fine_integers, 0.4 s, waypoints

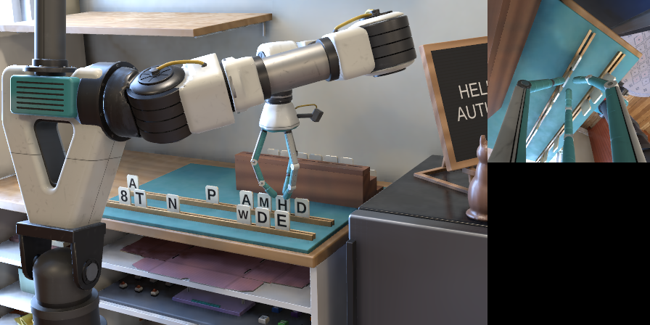R 504 -205 73, 0 0 -100, -100 7 0, 20, tips 0 -16 200, 14 8 199, -15 8 199. Base. Camera -1032 -938 615, 85 46 -27, 46 -89 -5
50447,-20474,7303,-21421,22942,-32,2020,0,-1617,19974,1446,814,19946,-1467,805,19930,0,0,0

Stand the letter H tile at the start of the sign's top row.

50402,-20592,4658,-21438,22956,51,404,0,-554,19976,740,364,19947,-775,450,19931,3,7,0
